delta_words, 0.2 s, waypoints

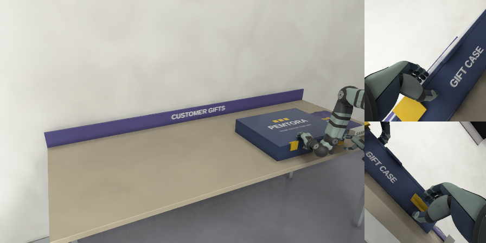R 933 760 1418, -44 58 68, -31 -81 50, 40, tips 12 13 105, 18 66 105, 3 66 105, -10 66 102. L 673 727 1378, -5 71 70, 6 70 -71, 40, tips 13 -13 105, 17 -65 105, 3 -66 106, -10 -66 102. Base. Camera 813, 0 40 92, 100 1 0

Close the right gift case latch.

R right 0 tipaway 0 close 1t500500500i500500500m500500500r500500500 L down 4 close 1t500500500i500500500m500501500r500500500 B500500500
